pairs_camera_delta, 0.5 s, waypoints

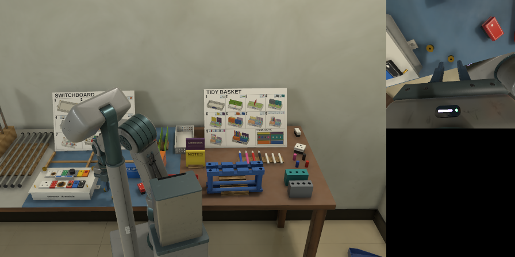R -342 255 1487, 3 84 54, 97 11 -22, 32. Base. Camera 1064, -2 -84 -54

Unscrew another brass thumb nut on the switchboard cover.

position x=-92 y=-103 z=+9 rotation rx=-11.9 ry=+14.8 rz=+25.9
